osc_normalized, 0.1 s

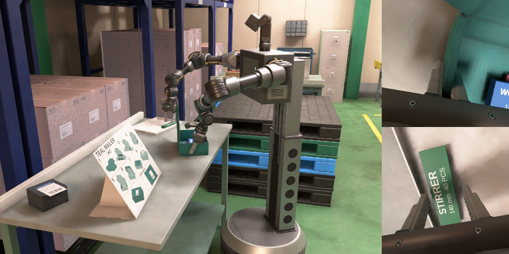R 535 -464 890, 11 9 -99, 66 -75 0, 54. L 512 118 878, 40 -6 -91, -14 -99 0, 9. Base. Camera 915 1908 1589, -21 -93 -30, -97 22 -1

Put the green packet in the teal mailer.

[0.000, -0.001, -0.028, 0.000, 0.000, 0.000, 0.02, 0.000, 0.000, 0.000, 0.000, 0.000, 0.000, 0.87, 0.000, 0.000, 0.000]
